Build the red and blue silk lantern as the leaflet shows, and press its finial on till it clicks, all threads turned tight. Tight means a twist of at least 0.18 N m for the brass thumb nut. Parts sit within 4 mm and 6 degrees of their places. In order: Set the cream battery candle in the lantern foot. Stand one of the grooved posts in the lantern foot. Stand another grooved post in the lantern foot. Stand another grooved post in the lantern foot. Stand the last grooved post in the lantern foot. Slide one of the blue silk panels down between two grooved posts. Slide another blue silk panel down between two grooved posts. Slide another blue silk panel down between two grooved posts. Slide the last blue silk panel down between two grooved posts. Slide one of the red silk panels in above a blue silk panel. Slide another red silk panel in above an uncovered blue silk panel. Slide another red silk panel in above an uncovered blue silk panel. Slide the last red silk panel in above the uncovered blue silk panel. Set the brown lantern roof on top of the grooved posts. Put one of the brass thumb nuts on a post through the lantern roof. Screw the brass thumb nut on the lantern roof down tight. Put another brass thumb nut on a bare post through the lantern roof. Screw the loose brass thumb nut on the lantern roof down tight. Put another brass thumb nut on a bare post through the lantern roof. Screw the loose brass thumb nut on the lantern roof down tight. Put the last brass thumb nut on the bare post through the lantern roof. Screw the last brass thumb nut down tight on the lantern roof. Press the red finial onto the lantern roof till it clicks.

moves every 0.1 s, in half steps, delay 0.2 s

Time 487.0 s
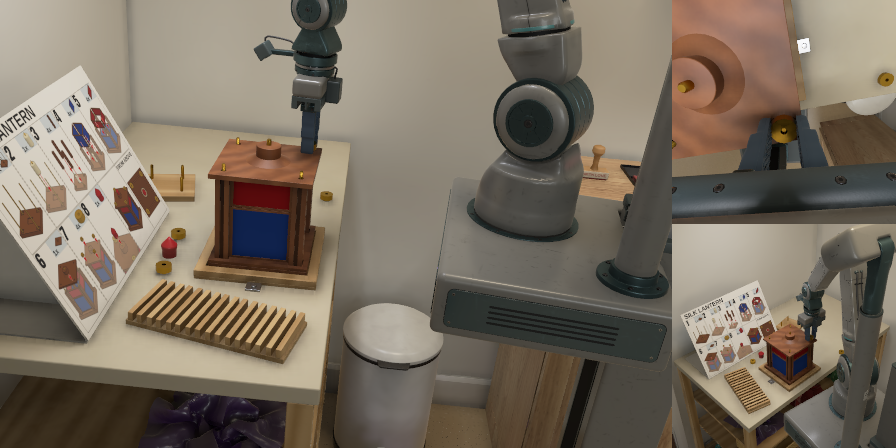C526 R497611542500600500516500599023e550486519

R500498500500612500500
R500498500500612500500
R500498500500608500500
R500498500500582500500
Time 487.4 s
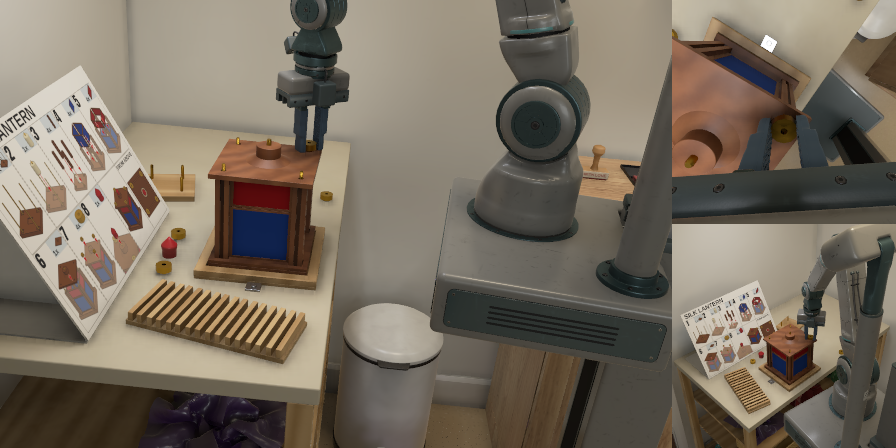C526 R496611542500600500584500555023e548486516

R500498500500554500500
R500498500500540500500
R500498500500538500500
R500498500500538500500
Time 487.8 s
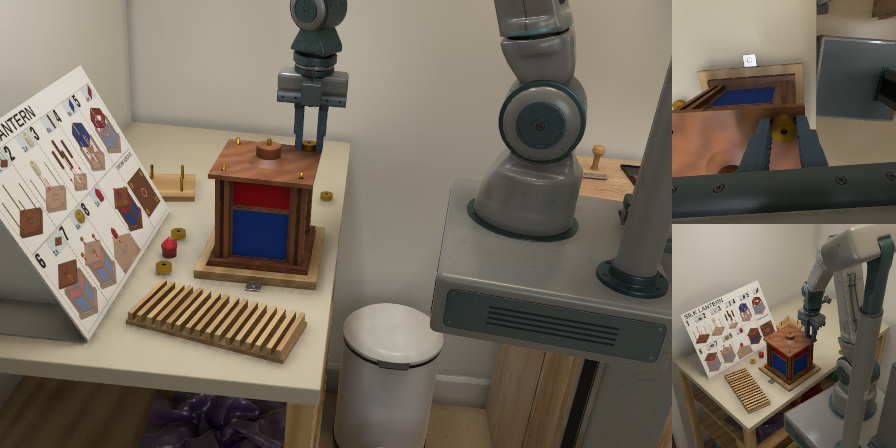C526 R496611542500600500600500493023e547486513

R500498500500542500500
R500498500500568500500
R500498500500594500500
R500498500500608500500
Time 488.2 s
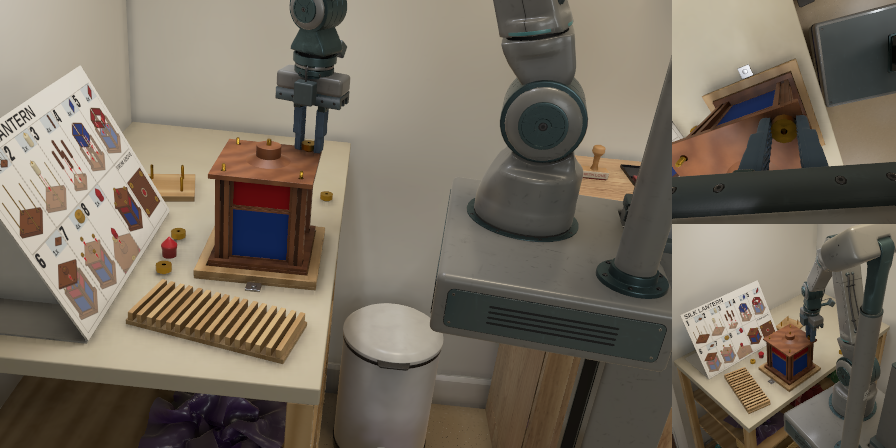C526 R496611542500600500592500462023e546486512

R500498500500608500500
R500500500500490500500
hold
hold
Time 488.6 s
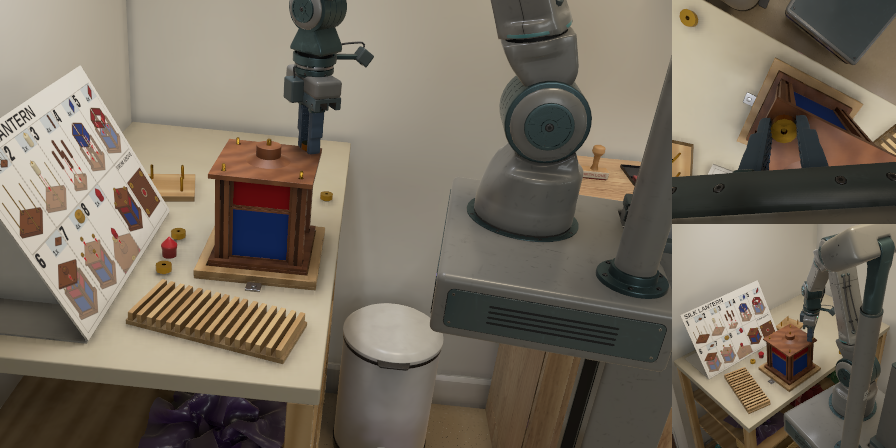C526 R496611542500600500548500412023e544486509

hold
hold
R500500500500522500500
R500500500500540500500
R500500500500532500500
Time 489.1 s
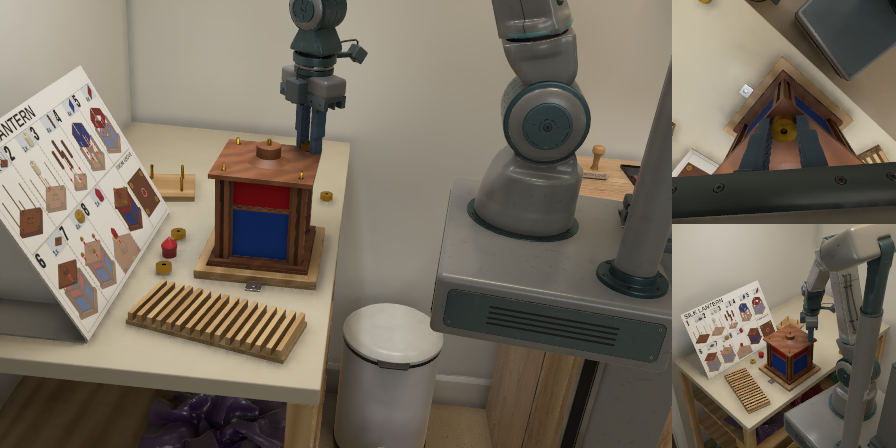C526 R496611542500600500567500426023e545486510

hold
R500500500500504500500
hold
R500500500500502500522
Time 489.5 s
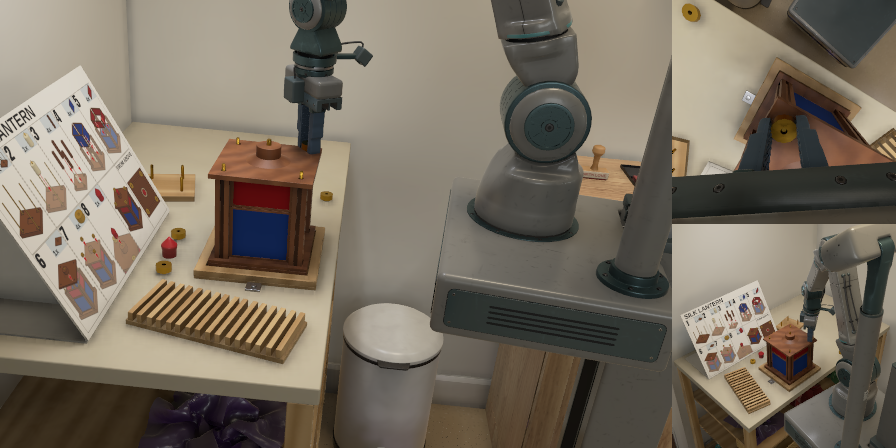C526 R496611542500600500552500415023e544486509

hold
hold
hold
hold
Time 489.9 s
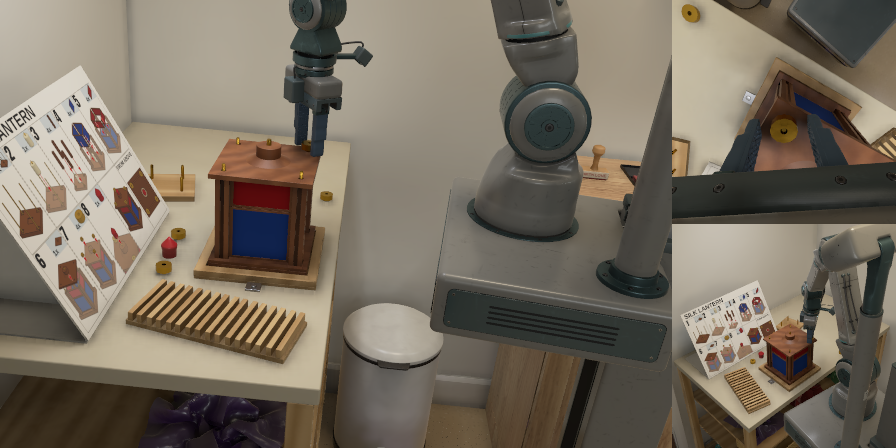C526 R496611542500600500552500414045e544487509

hold
R500482500
R501464501500498500500
R503450514500486500500
R505454530500470500500
R511494551500448500500
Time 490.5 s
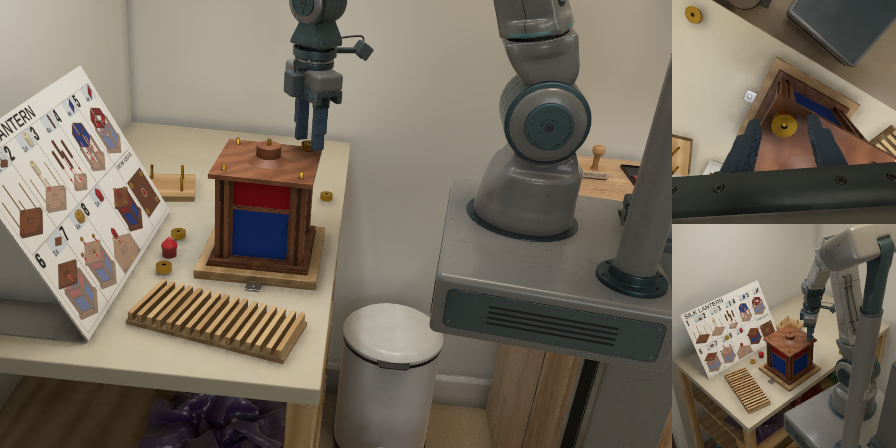C526 R496609542500600500552500414045e547485508

R514536565500432500500
R516560572500426500500
R517564573500424500500
R517566573500424500500
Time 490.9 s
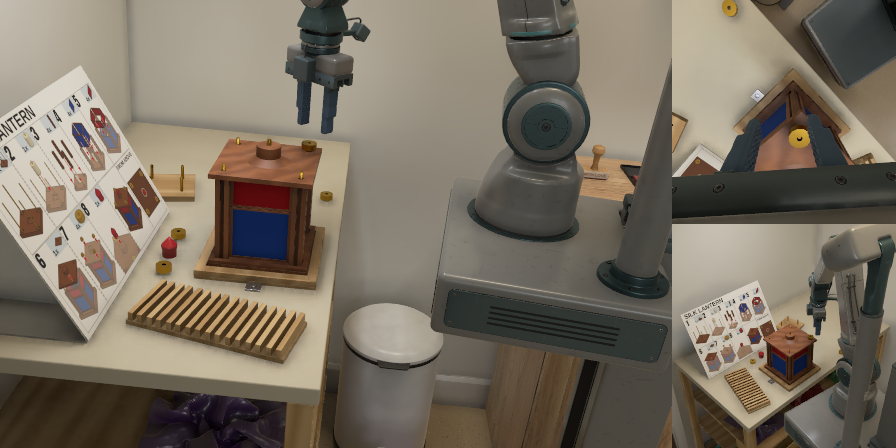C526 R498606552500600500578500437045e548486512

R516566574500424500500
R516566574500424500500
R517568573501424501500
R517572570501424501500
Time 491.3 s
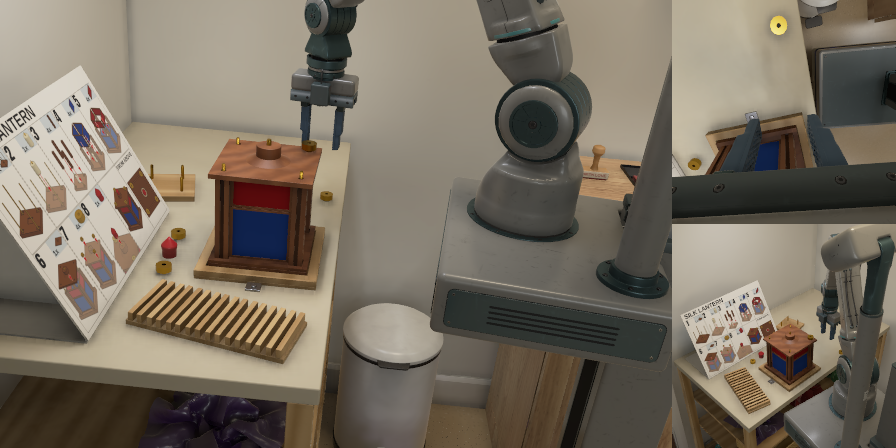C526 R502620568500600499599500488045e539492527

R515574569500426500500
R512572558500438500500
R510566545501452501500
R507552525503470500500
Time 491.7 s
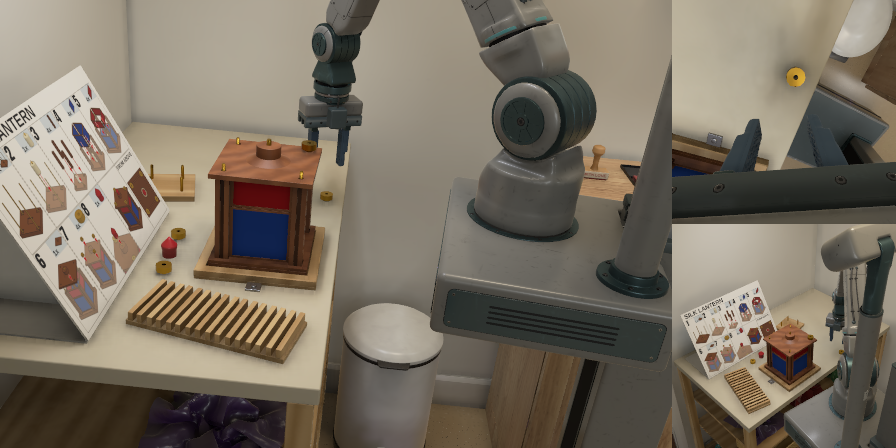C526 R505635583500600499591500542045e535503546

R503538511501486499500
R502520504500496500500
hold
hold
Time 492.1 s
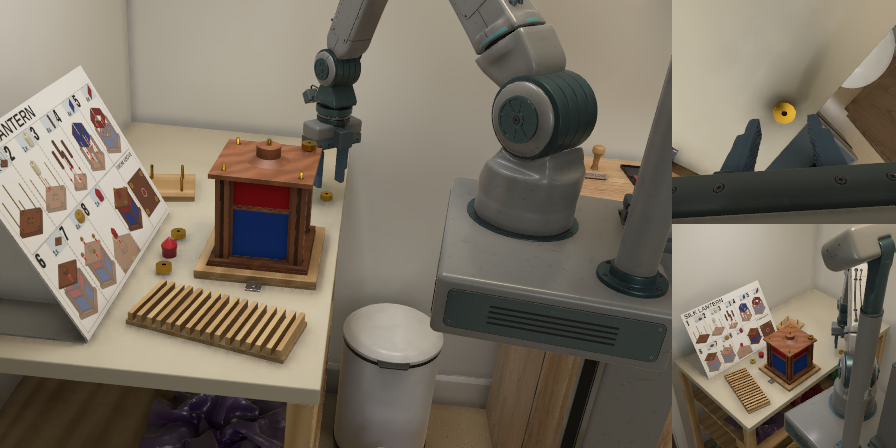C526 R506646589500600500578500563045e534511556

hold
hold
hold
R497516500
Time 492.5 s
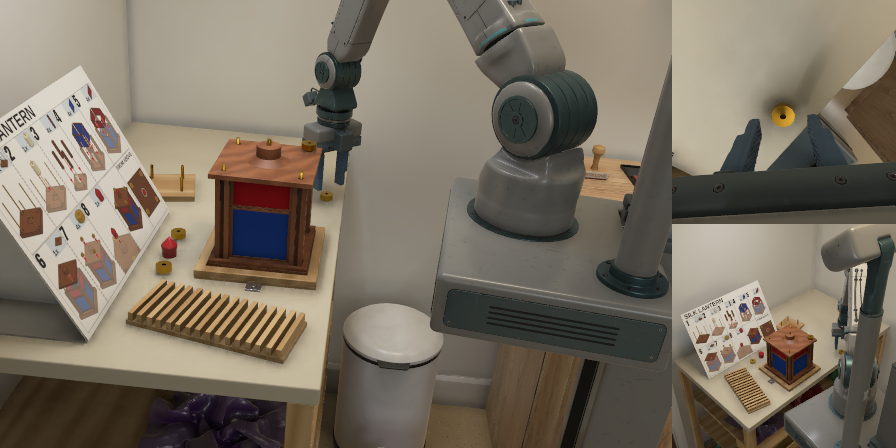C526 R506647590500600500578500563045e534512557

R497530500
R497536500
R500530500
R500518500
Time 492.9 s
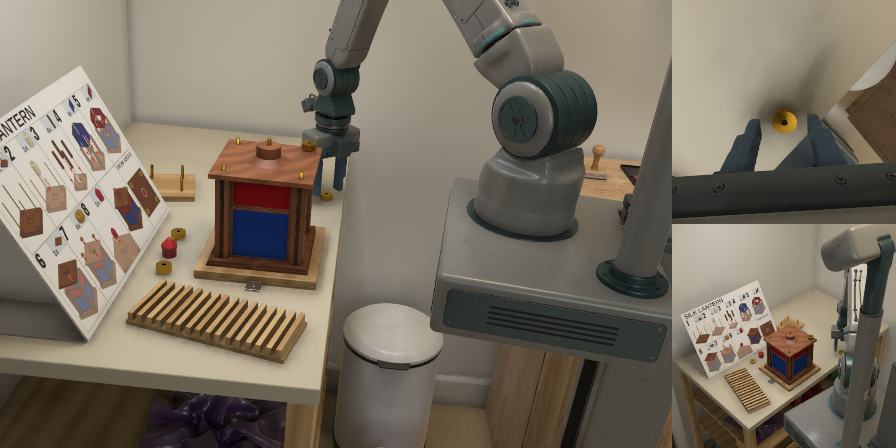C526 R506652590500600500578500563045e532514558

hold
hold
R500500500500500500460
R500500500500500500460
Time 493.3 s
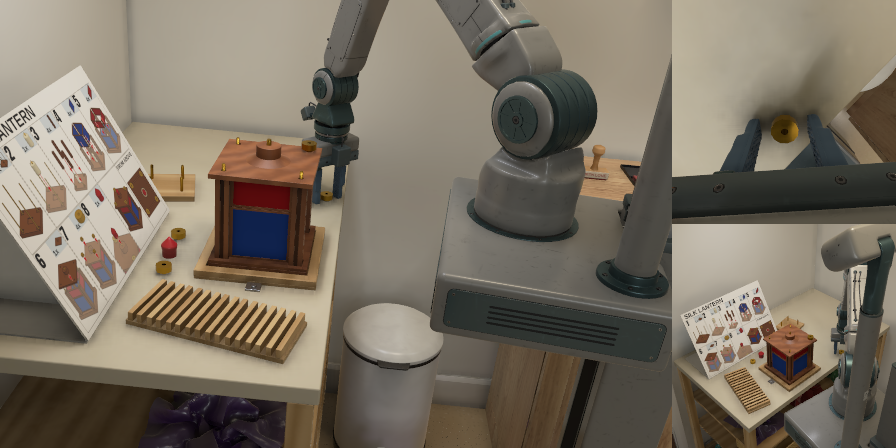C526 R506655590500600500578500563045e531517560

R500500500500500500472
hold
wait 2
R497482497500492500500
R494464492500482500500
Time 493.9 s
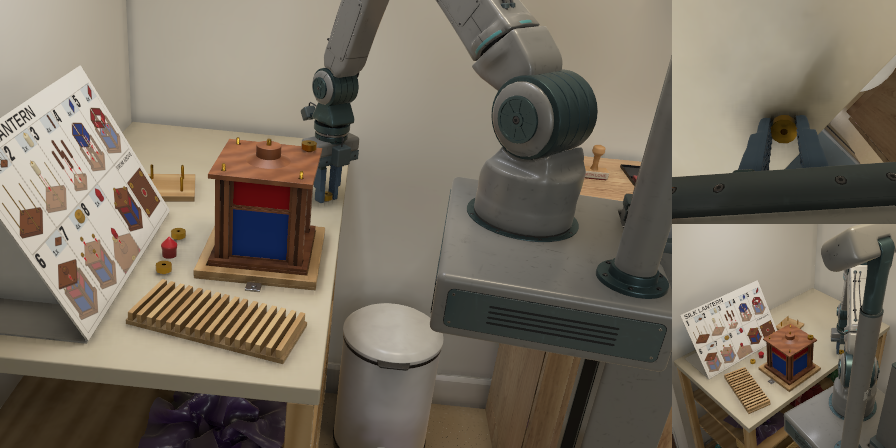C526 R506655590500600500578500563023e531517560

R485448481500464500500
R475440471500444500500
R469440466500430500500
R467444462500424500500e527466479
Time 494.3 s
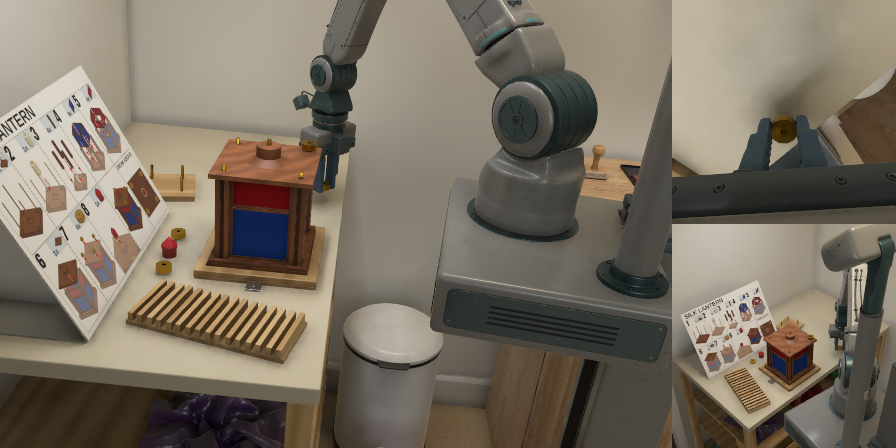C526 R504647587500600500564500577023e533512557

R466448460499420499500
R467450462499420499500
R464452462500420500500
R464454462500422500500
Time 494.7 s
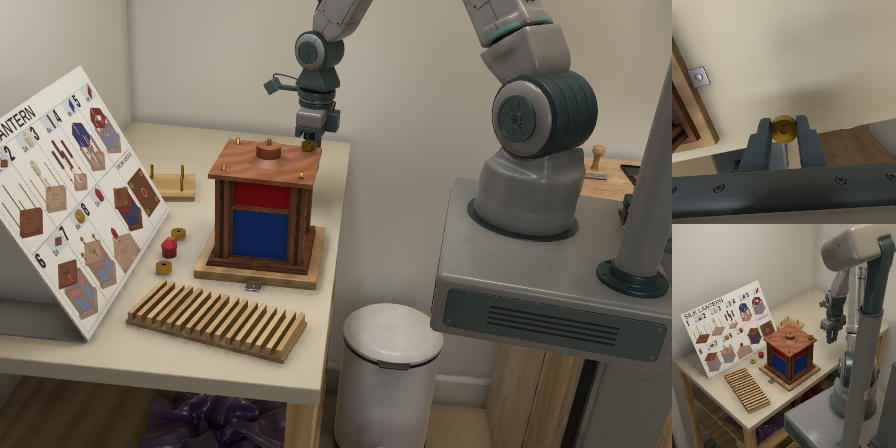C526 R497635579500600500512500599023e539505552

R466454460500422500500
R466454460500420500500
R466456460500420500500
R464456462500422500500
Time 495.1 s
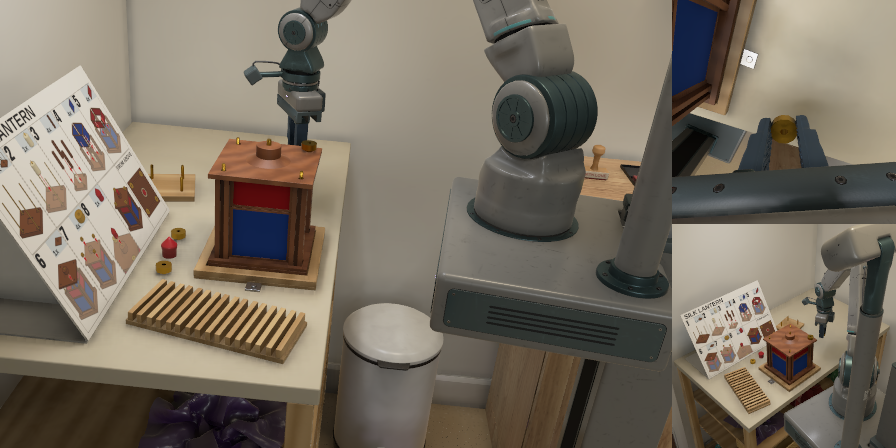C526 R490626571500600500462500592023e542500548

R466456463500422500500
R467456462499420499500
R466456460499420499500
R464458462500420500500
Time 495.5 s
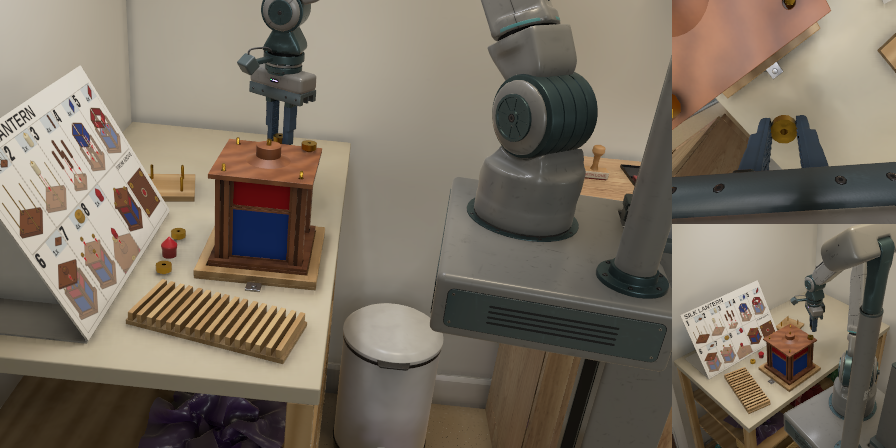C526 R482615562500600500413500549023e545498546

R464458462499420501500
R466460460499422501500e505504510
R467464462500422500500
R467472462500422500500
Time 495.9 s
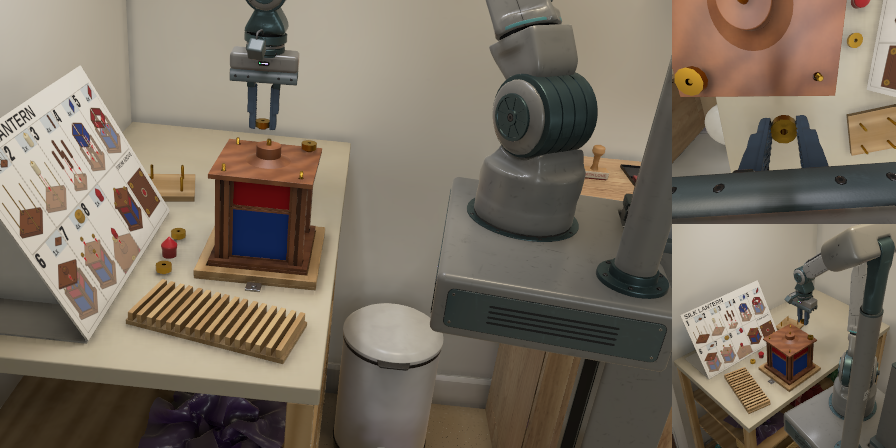C526 R475606553500600500400500491023e547497546

R467490465500426500500
R472512469500436500500
R482530481500460500500
R494532492500484500500
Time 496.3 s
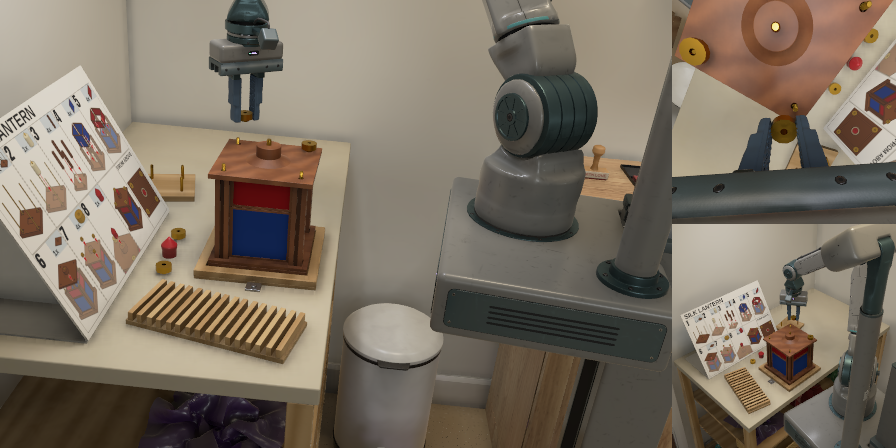C526 R468602546500600500420500440023e545499548

R500522500
hold
hold
hold
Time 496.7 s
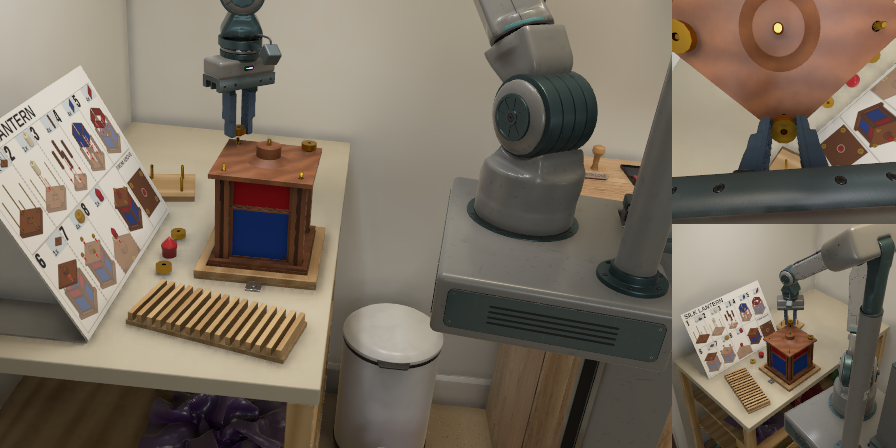C526 R467607544500600500428500431023e542503551

hold
R500502500499500499500
R500506500
R500510500
R500510500
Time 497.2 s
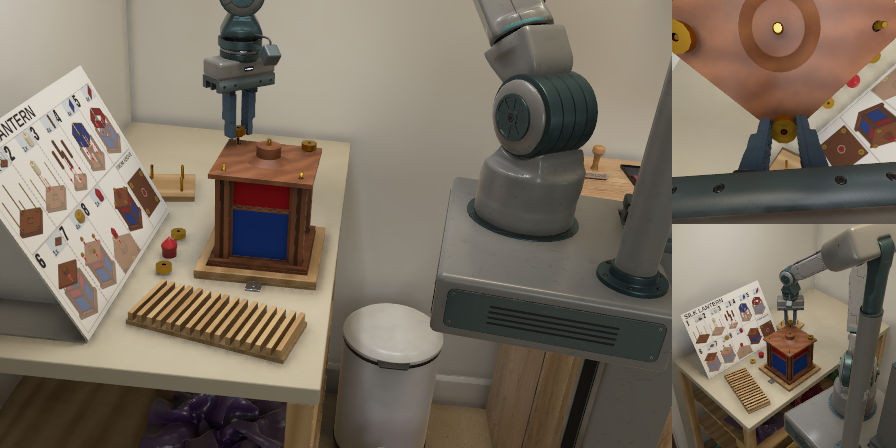C526 R467607544500600500428500431023e541503551

R500510500
R501512501
R501510501
R500500500
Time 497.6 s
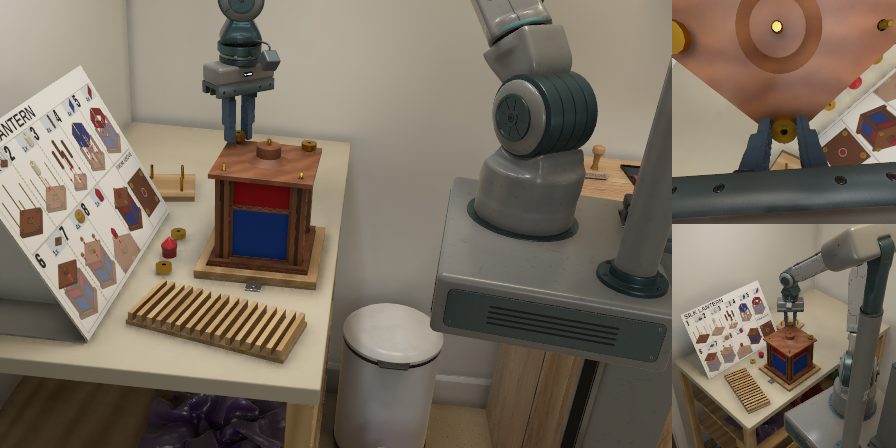C526 R467610544501600500428500431023e540504552

hold
hold
hold
hold
hold
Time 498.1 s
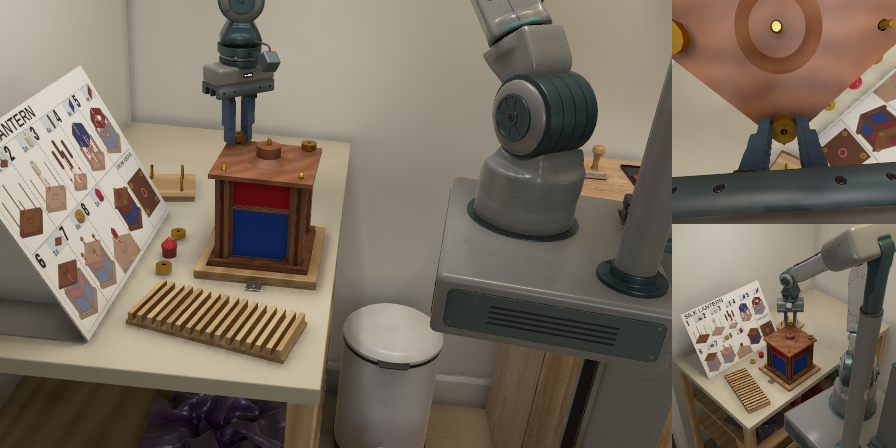C526 R467610544501600500428500431023e540504552

R501500501500550500500
R501500501500600500500
R501500501500622500500
R501500501500622500500
R501500501500622500500
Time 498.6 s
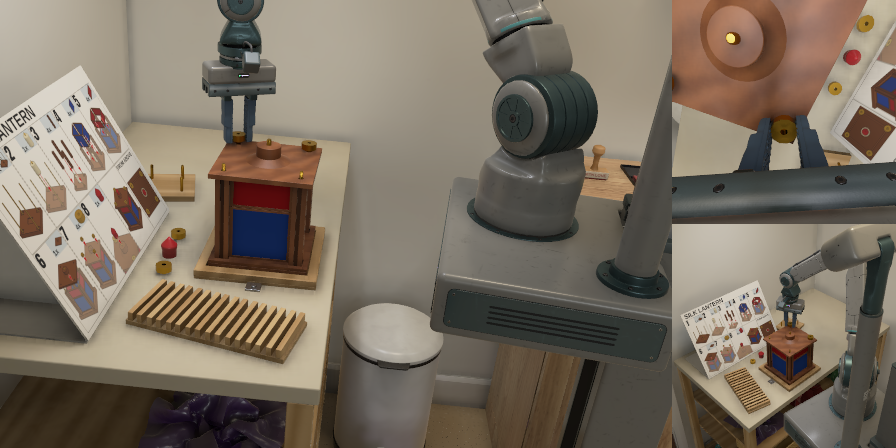C526 R467610544500600499405500470023e539502548

R501500501501622499500
R501500501501622499500
R501500501500622500500
R501500501500622500500
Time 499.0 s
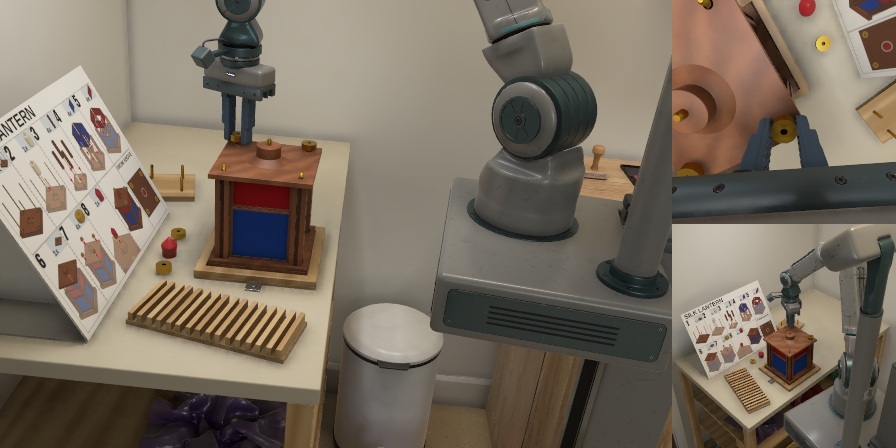C526 R467610544500600499417501556023e537498539

R501500501500622497500
R501500501499622499500e489496474
R501500501500622500500
R501500501500622500500
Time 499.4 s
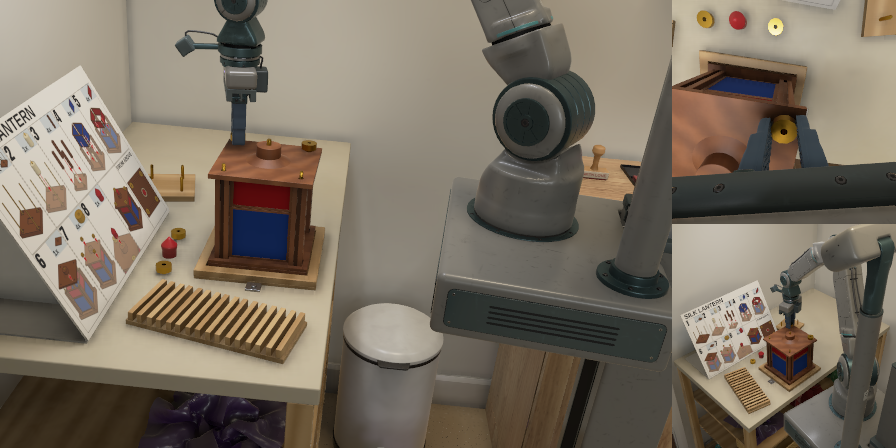C526 R467610544500600499493501600023e534496531

R501500501499622499500
R501500501500620497500
R501500501501620499500
R501500501500622500500
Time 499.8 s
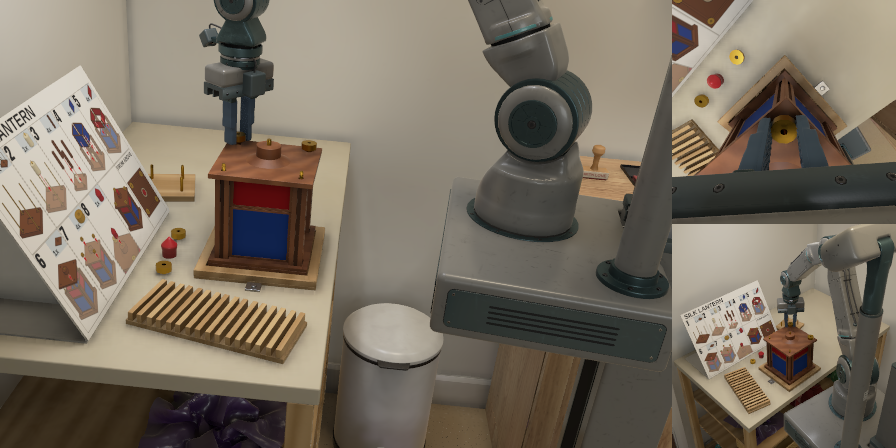C526 R467610544500600499574501568023e532495525

R501500501500622500500
R501500501501622499500e491500475
R501500501501622499500
R501500501500622500500
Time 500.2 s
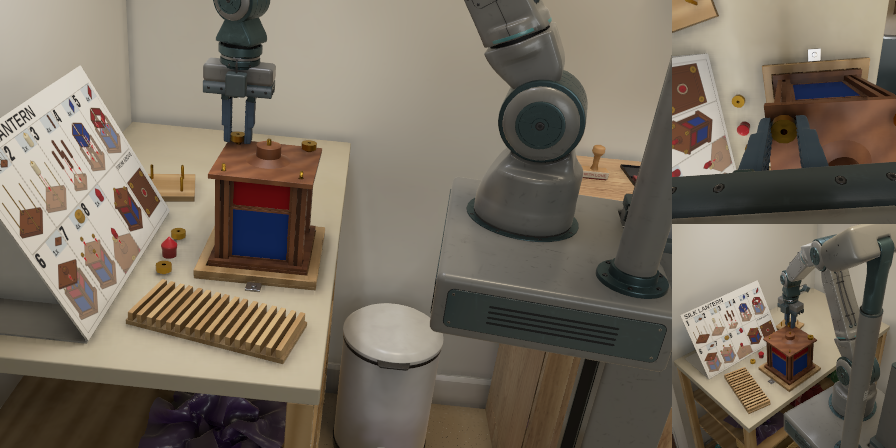C526 R467610544500600499599500485023e529495518

R501500501500622500500
R501500501499622499500
R501500501499606499511
R501500501501522499500
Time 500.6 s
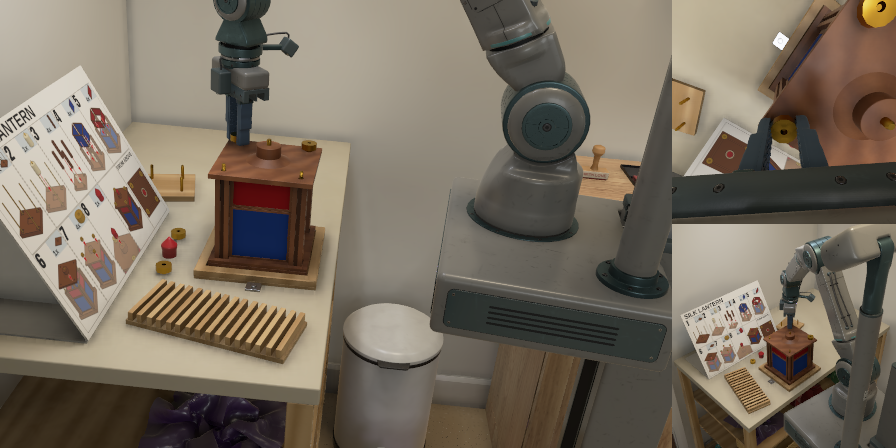C526 R467610544500600500550500413023e527496512

R501500501501432499500
R501500501500386500500
R500500500497378500500
R501500499499378499500
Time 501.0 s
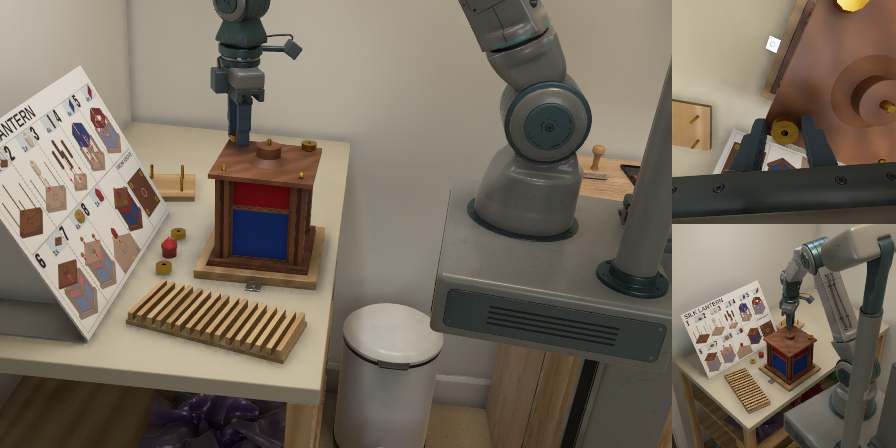C526 R467610544500600500552500415034e526496511

R499500499500378500500
R499500499500378500500
R500500500500378500500
R501500501500378500500e516500536
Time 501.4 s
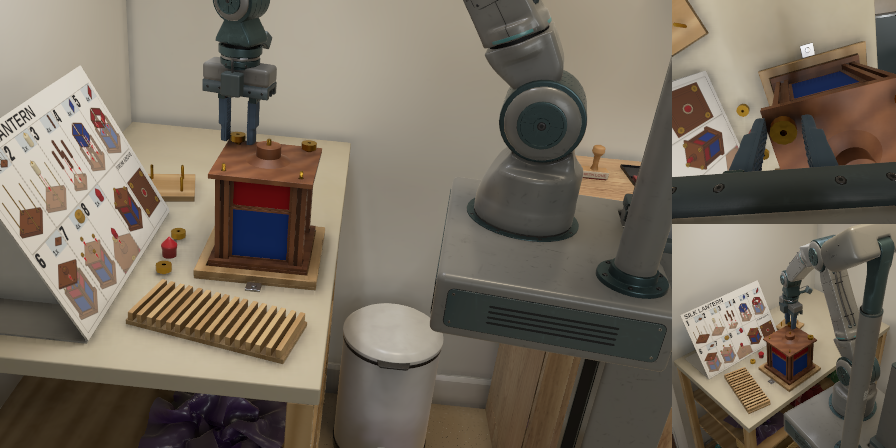C526 R467610544500600500597500477034e529495517

R500500500499378501500
R500500500499378501500
R500500500500378500500
R501500499500378500500
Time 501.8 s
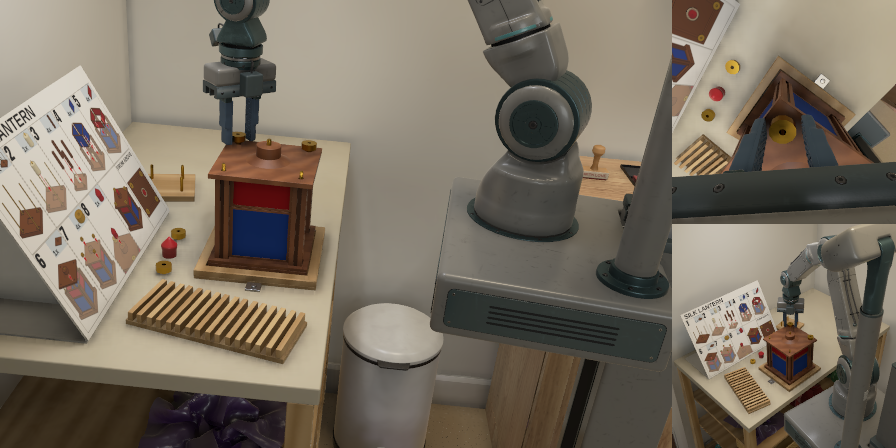C526 R467610544500600499571501570034e531495524

R500500500500378500500
R500500500500378500500
R500500500500378500500
R500500500500380500500
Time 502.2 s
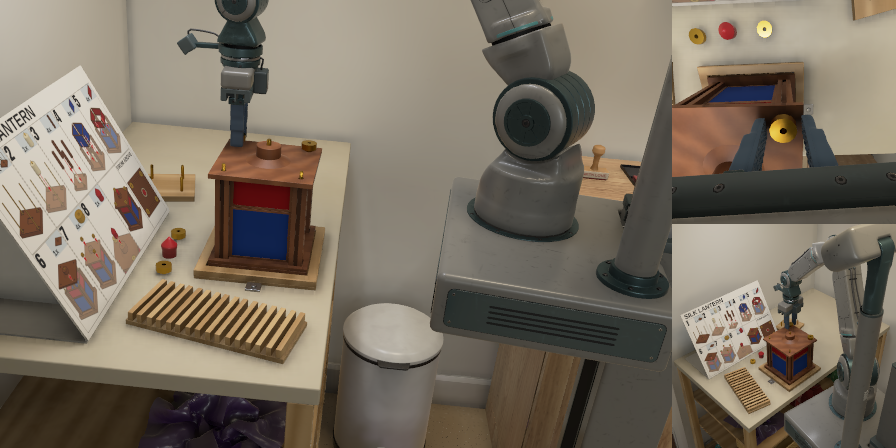C526 R467610544500600499489501599034e534496531

R500500500500380500500e514510540
R500500500500378500500
R501500501500378500500
R500500500499378501500
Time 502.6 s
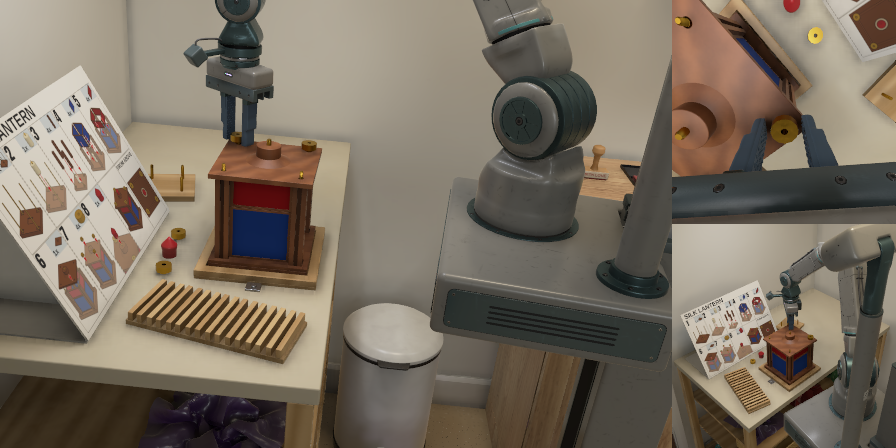C526 R467610544501600499416501554034e536498538

R500500500499378501500
R500502500500378500500
R500502500500388500500
R500500500500430500500
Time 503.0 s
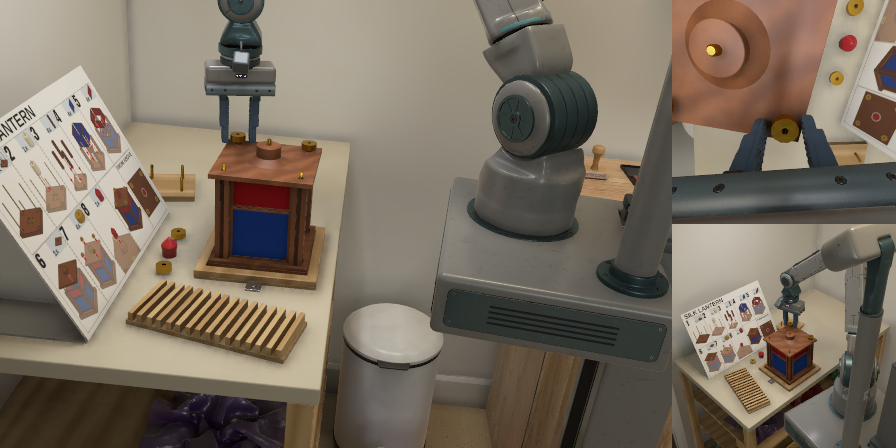C526 R467610544500600499405500467034e539501547

R500500500500474500500
hold
hold
R501500501500550500466
